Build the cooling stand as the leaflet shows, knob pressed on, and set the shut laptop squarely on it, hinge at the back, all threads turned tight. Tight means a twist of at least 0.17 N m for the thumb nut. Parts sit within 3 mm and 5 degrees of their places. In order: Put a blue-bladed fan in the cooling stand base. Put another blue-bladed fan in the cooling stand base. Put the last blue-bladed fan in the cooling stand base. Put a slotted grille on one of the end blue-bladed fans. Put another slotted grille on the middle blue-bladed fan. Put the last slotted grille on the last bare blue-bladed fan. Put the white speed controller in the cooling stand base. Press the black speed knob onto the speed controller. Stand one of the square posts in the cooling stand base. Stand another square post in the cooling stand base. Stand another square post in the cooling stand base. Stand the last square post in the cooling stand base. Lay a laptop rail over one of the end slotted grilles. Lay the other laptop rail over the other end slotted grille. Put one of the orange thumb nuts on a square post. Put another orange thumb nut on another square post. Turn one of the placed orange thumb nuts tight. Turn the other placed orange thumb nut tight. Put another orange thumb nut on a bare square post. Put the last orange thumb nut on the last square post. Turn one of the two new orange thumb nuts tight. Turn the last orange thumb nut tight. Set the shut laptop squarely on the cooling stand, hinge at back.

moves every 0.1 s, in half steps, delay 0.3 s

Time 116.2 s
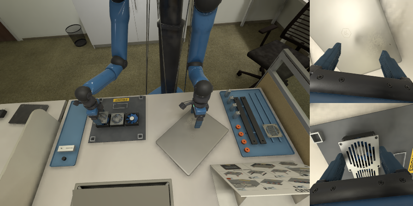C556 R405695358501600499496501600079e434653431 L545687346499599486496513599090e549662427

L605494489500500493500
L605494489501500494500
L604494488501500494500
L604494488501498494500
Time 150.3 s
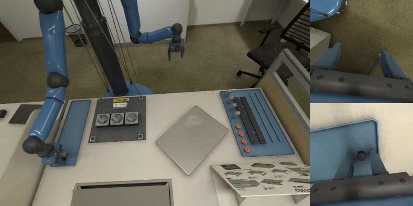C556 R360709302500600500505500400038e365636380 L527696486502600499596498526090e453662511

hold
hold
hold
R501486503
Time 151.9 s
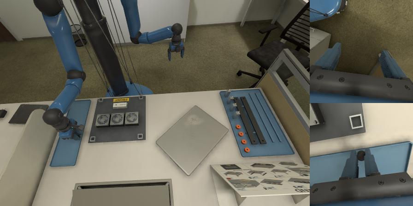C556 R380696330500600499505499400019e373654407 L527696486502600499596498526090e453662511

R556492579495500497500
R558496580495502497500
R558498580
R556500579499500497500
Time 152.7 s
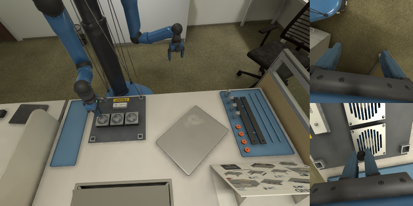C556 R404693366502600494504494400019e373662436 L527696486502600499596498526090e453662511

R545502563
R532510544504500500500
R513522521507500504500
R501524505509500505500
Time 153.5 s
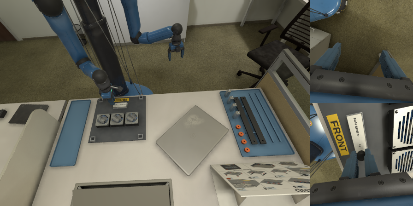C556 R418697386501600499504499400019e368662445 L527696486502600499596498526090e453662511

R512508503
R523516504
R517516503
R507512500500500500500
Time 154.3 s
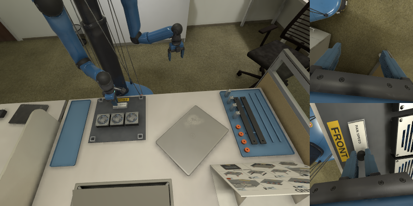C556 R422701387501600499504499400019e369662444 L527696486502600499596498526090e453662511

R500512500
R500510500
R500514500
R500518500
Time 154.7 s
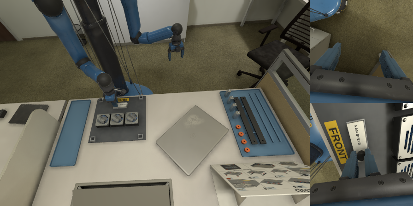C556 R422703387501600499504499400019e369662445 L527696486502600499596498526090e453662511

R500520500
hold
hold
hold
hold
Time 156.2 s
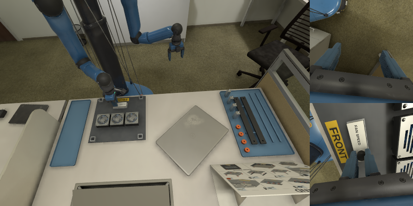C556 R422703387501600499504499400019e369662445 L527696486502600499596498526090e453662511

hold
hold
R500502500500500500525
hold
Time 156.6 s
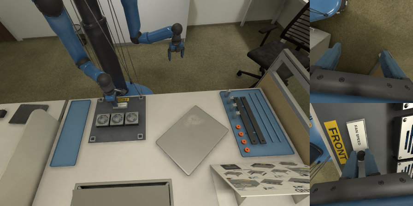C556 R422704387501600499504499400019e369662445 L527696486502600499596498526090e453662511

hold
hold
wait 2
R500500500
hold
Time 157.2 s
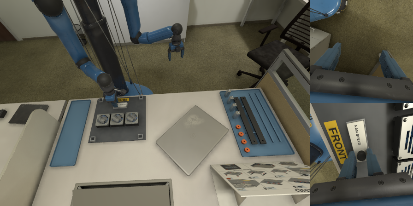C556 R422704387500600499504499400033e369662445 L527696486502600499596498526090e453662511

R502486501
R505464503500498500500
R524456514500486500500
R554468527497468498500
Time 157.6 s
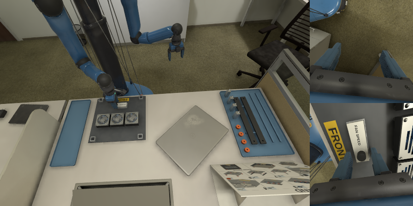C556 R422704387501600499504499400044e369662445 L527696486502600499596498526090e453662511

R573480538496454495500
R582486543498448496500
R587488546498448499500
R589490547498446499500
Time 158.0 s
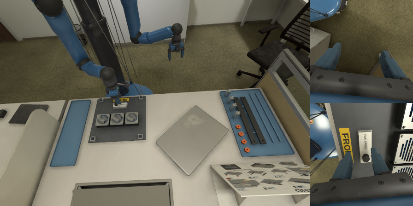C556 R430696391502600497521497402044e371662443 L527696486502600499596498526090e453662511

R589490547499446497500
R587490546500446500500
R587488546500446500500
R589488547500446500500
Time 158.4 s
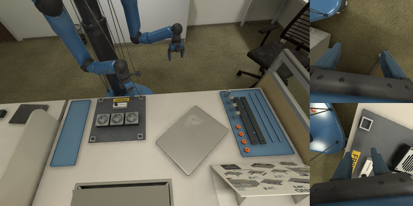C556 R449693401504600497559495419044e379662439 L527696486502600499596498526090e453662511

R586488547501446503500
R584488546501446505500
R584490546501446505500
R586490547502448504500
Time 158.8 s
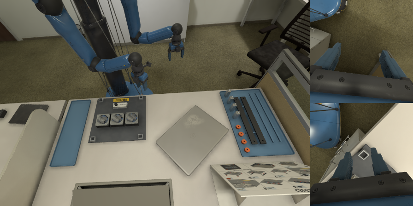C556 R468691412504600498586496450044e392659436 L527696486503600499596498526090e453662511

R587488546502448501500
R585486545500448500500
R577488542500452500500
R567490536501458498500
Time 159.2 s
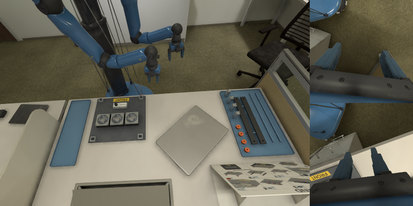C556 R487689422500600500599500489044e410653436 L527696486502600499596498526090e453662511

R548494525501470498500
R519496511
R503498502
R498500499501500498500
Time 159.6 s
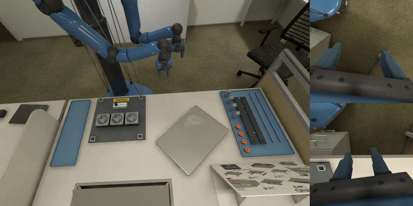C556 R504686431500600500597500524044e424644438 L527696486502600499596498526090e453662511

hold
hold
B501502500
B504506498
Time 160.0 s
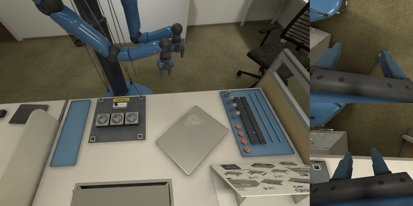C556 R505686432500600500596500527044e427642439 L527696486502600499596498526090e453662511

B509513496
B515519494
B519526492
R505502499 B523532489
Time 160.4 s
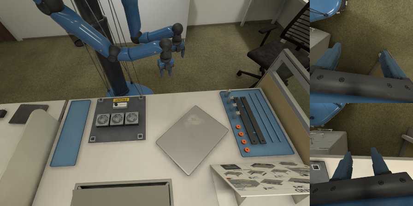C556 R506686432501600500597499526044e428642439 L529696486503600499597498526090e455662511

B527537487
B531541486
B533544486
B535548484
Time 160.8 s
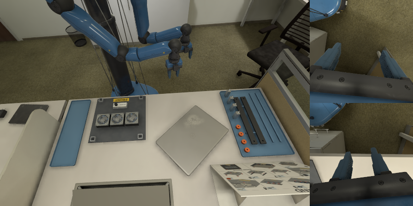C556 R520686429500600500597500523044e440642439 L544696483503600499597498523090e469662510

B537551483
B539552483
B540553482
B540553482
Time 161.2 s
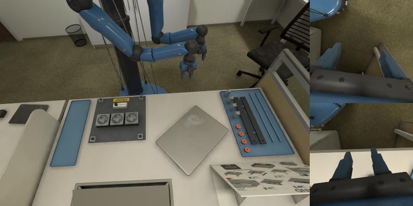C556 R543686424500600500598500519044e462642437 L569696476503600499598498518090e494662507

B539552483
B538551483
B536549484
B533545485
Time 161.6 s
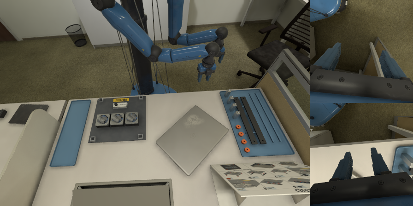C556 R569686417500600500599500513044e488642434 L598696468502600499599498513090e524662502

B530541486
B527537488
B523531490
B519525491
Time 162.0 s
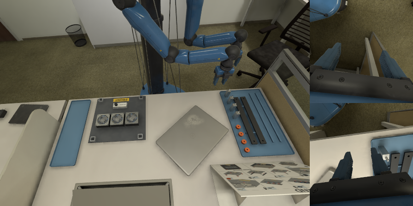C556 R591686409500600500600500508044e512642430 L623697458502600499600498508090e552662497

B514520493
B509514496
B504506498
hold
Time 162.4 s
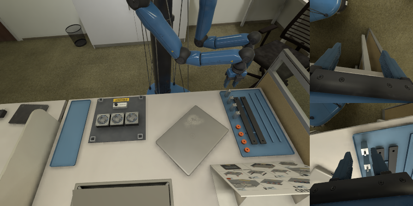C556 R605686403500600500600500505044e528642427 L638697452502600499600498505090e569662492

hold
hold
hold
hold
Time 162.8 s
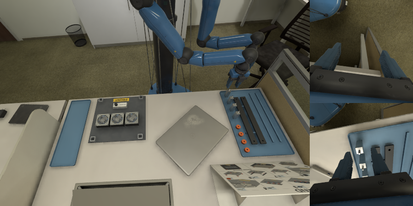C556 R607686403500600500600500505044e532642426 L641696451502600499600498505090e574662491

R499532495
R493560492500502500500
R494560494
R499544497
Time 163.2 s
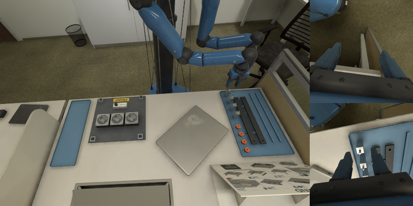C556 R607687402500600500600500505044e532642426 L640696451502600499600498505090e574662491

R501530498
R500518500
hold
hold
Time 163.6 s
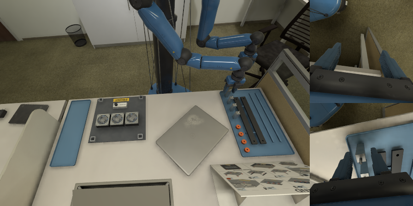C556 R606699401500600500600500504044e530643426 L640696451502600499600498505090e574662491

R500500500
hold
R500498500500500500460 L500500500500500500460
R500498500500500500460 L500500500500500500460
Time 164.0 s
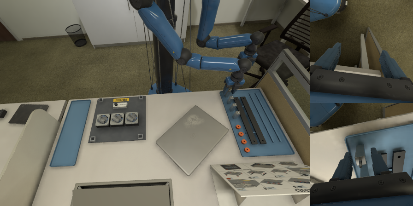C556 R606701401500600500600500504044e530644426 L640696451502600499600498505090e574662491

R500500500500500500460 L500500500500500500460
L500498500500500500461
hold
hold
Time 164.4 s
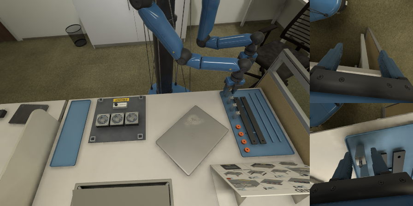C556 R606701401500600500600500504044e530644426 L640696451502600499600498505075e574662491

hold
R500498500500500500466
hold
hold
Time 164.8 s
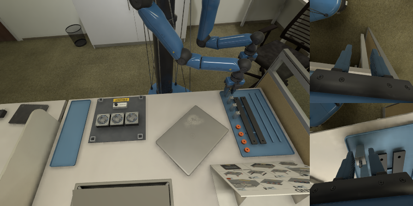C556 R606701401500600500600500504027e530644426 L640696451502600499600498505044e574662491

R500496500 L498500496
R494476499 L486496476498500499500
R485456494500498500500 L474490453498500496500
R458464480500496500500 L465486433498500496500
R429482466499494502500 L458484420495500497500
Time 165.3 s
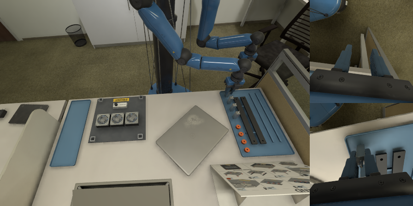C556 R606701401500600500600500504019e530644426 L640696451502600499600498505044e574662491

R413492459499492502500 L454482411493500496500
R408494456502492501500 L452482407494500499500
R408496456502492501500 L450482406493500500500
R409496457499492502500 L452482407493500500500
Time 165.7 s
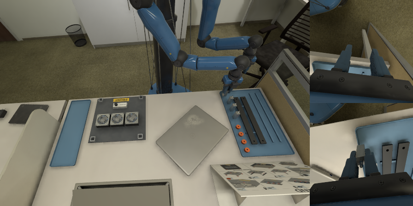C556 R597694397500600500600500507019e524648426 L633694437505600496600495505044e575662490

R408496456497492501500 L452482407493500500500
R409496454497492498500 L450482406495500501500
R409496454497492498500 L450482406494502503500
R409496454495492497500 L451486409
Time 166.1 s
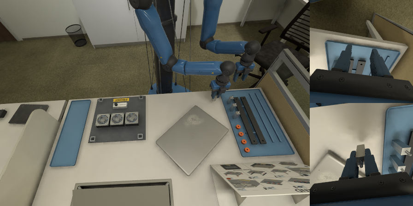C556 R577692387501600500599499513019e510654425 L622690416506599492600494505044e579662483

R410494455495492497500 L457496422501500505500
R410494455494492499500 L466504439506500506500
R410496455494492499500 L481504466
R410496455496492500500 L494502490
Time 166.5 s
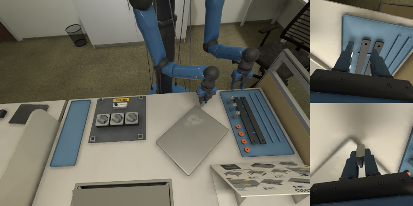C556 R557691377503600497598497519019e497659427 L612686396505599488600495504044e582660471

R409494457495492501500
R409494457494492503500
R409494454495492504500
R407494453497492505500
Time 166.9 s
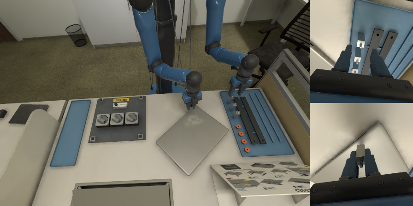C556 R537690366506600494597496526019e488660429 L607687387503600491600497504044e583658463

R409496454497494505500
R409496454495494504500
R409494454497492505500
R409494454500492504500
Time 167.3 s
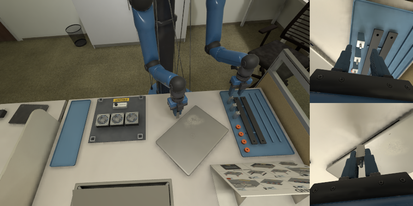C556 R517689357504600491595499532019e484661429 L607687387503600491600498504044e583658463

R410494455500492504500
R412494456500492504500
R421496461500494504500
R435496469500496504500
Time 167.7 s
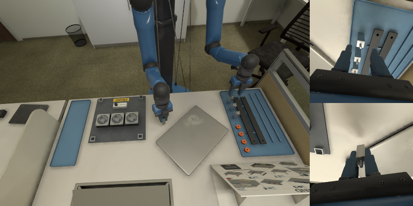C556 R496688347502599490593502537019e481660425 L607687387503600491600498504044e583658463

R462496482501496503500
hold
hold
hold
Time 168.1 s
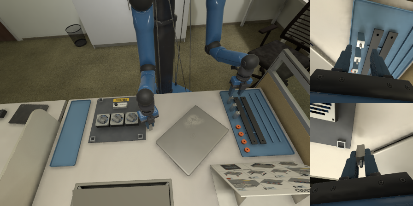C556 R479687338500600490591504542019e478659418 L607687387503600491600498504044e583658463

L499526502510500503500
L496552502519500507500
L496554502514500504500
L499544502
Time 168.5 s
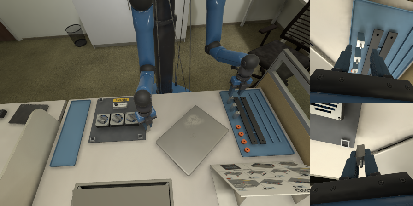C556 R477687337500600490590504543019e478658417 L607687387503600491600498504044e583658463

L499530502
L499518502
hold
L500502500
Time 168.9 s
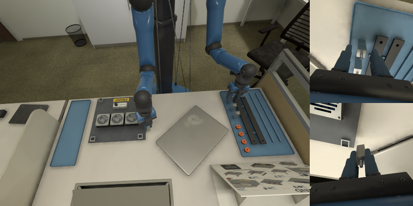C556 R477687337500600490590504543019e478658417 L606698387500600501600500504044e584657462

hold
hold
L502500501500500500460
L502498501500500500460
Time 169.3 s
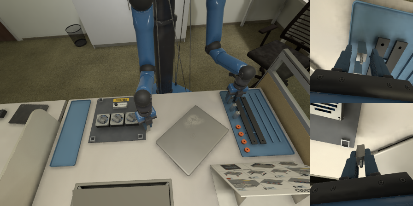C556 R477687337500600490590504543019e478658417 L606701387500600500600500504044e583657462

L500498500500500500460
hold
L500500500500500500461
hold
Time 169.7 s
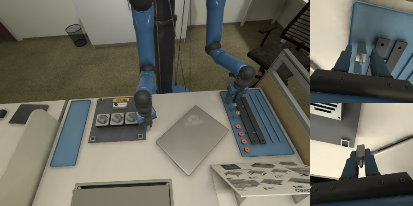C556 R477687337500600490590504543019e478658417 L607701388500600500600500504044e584657462

hold
hold
R500498500 L499496502
R500494500497500501500 L496478500
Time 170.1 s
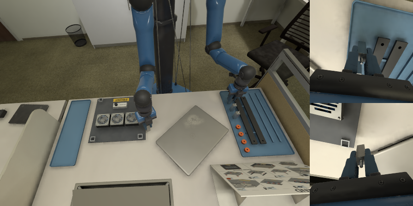C556 R477687337500600490590504543019e478658417 L606701387500600500600500504019e584657462

R501490498 L490462497500498500500
R500492500497500501500 L468464491500494500500
L443478483500490500500
L425488478500488500500
L419494476500486500500
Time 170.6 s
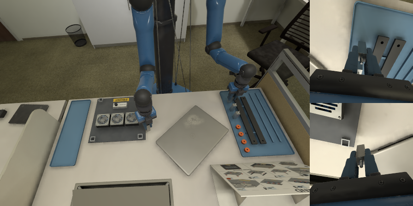C556 R478686337500599489590505542019e478658417 L605696387500600500600500505019e583657461

L419496476499486502500
L422496478501486503500
L430496481501488503500
L443496483499490502500
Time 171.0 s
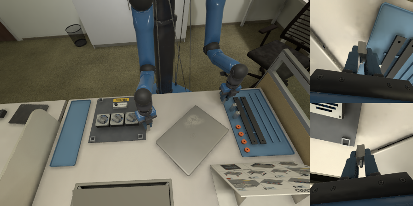C556 R477686337499599488590506542019e478658418 L590693383501600500599499514019e579656459

R500498500 L468498491
L489498498
L500498500500500500500
L502500501
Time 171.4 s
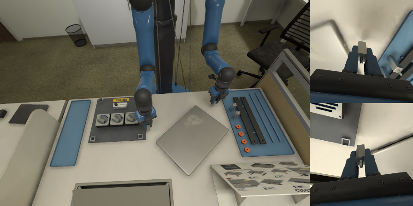C556 R477686337499599488590506542019e478658418 L575693378500600500597500523019e575655455

B499499499
B495497492
B486492480
B476486467
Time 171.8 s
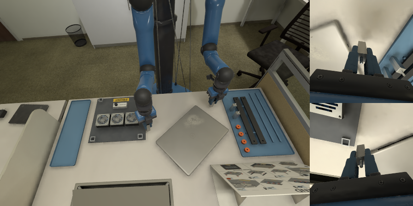C556 R478686337499599488590506542019e478658418 L574693378500600500597500524019e575655455

B468482457
B462479448
B457477442
B456477440
